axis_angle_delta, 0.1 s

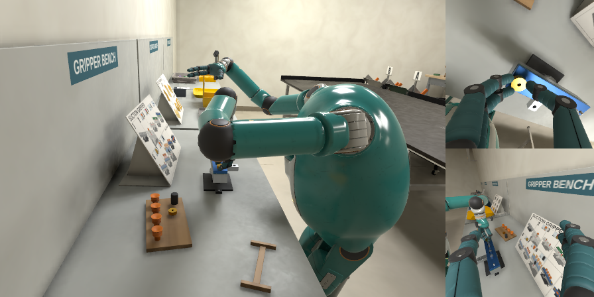R 523 -285 379, 24 96 -13, 97 -24 3, 126, tips 0 -75 146, 12 74 147, -12 74 147. L 378 57 124, 4 -12 -99, 70 -71 11, 18, tips 0 19 145, 12 -18 146, -12 -16 146. Base. Camera 222 1000 536, 15 -93 -35, -98 -18 5

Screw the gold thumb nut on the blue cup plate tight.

right position: 0.0 0.0 0.0
left position: -0.1 0.0 0.0; rotation: 0.03 -0.11 -0.99 26.2; gripper: 0.3; thumb: 0.0 -1.0 -0.3; index: 0.0 0.5 -0.1; middle: 0.0 0.3 -0.1
base: 0.0 0.0 0.0
